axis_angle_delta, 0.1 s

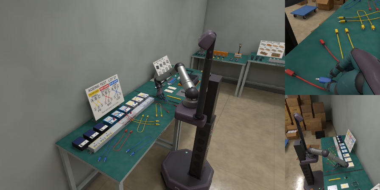R 402 -204 48, -59 -7 -80, -12 99 0, 0, tips 14 36 126, 17 57 127, 6 43 66, -10 40 59, -21 39 54. Base. Camera -326 1411 1040, 47 -75 -47, -85 -53 0

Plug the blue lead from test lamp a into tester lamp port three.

position: 0.6 0.2 2.7; rotation: 0.14 -0.90 0.41 3.6; thumb: 0.1 1.3 -0.4; index: 0.2 -1.5 -0.4; middle: 0.0 0.1 -0.1; ring: -0.1 0.1 -0.1; little: 0.0 0.1 -0.1
base: 0.0 0.0 0.0
